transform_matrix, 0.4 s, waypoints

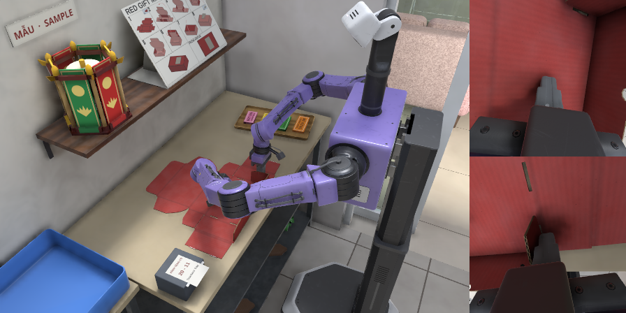R 418 -45 836, -2 11 -99, -2 -99 -11, 0. L 474 93 819, -37 -39 -84, -93 8 37, 0. Base. Camera -45 1104 1947, 35 -69 -63, -91 -42 -3
right matrix: 1.000 -0.015 -0.021 0.418 -0.013 -0.994 0.113 -0.045 -0.023 -0.112 -0.993 0.836; gripper: 0.000
left matrix: 0.077 -0.926 -0.370 0.474 -0.916 0.080 -0.392 0.093 0.393 0.369 -0.842 0.819; gripper: 0.000
base: 0.000 0.000 0.000

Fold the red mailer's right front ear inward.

right matrix: 0.985 -0.022 -0.170 0.399 -0.010 -0.997 0.071 0.016 -0.171 -0.068 -0.983 0.836
left matrix: 0.078 -0.924 -0.373 0.471 -0.916 0.081 -0.392 0.093 0.393 0.373 -0.841 0.813
